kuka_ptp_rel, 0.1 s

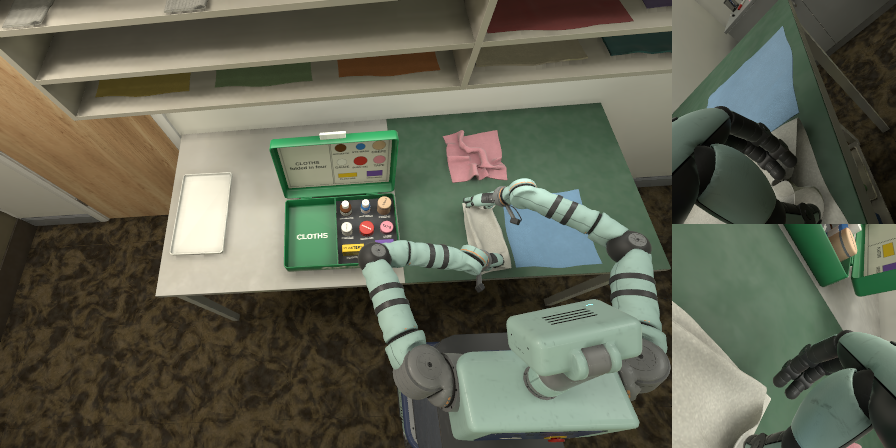R joints 86 44 -75 77 103 -53 -19, 630 -70 51, 23 -13 -96, 24 97 -7, 42, tips 13 12 104, 18 67 105, 3 67 105. L joints 88 38 -86 113 65 -48 49, 412 -71 34, 2 -6 -100, -31 95 -7, 32, tips 13 -17 105, 18 -62 105, 3 -62 105. Torso joints 180. Base. Camera 94 363 1209, 40 5 -92, -3 -100 -7

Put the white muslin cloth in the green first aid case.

R: PTP_REL {A1 0.80, A2 0.48, A3 0.33, A4 0.47, A5 0.78, A6 -1.02, A7 0.55}
R: GRIP(47.0)
L: PTP_REL {A1 1.02, A2 0.72, A3 0.33, A4 0.81, A5 1.30, A6 -0.33, A7 0.09}
L: GRIP(37.3)
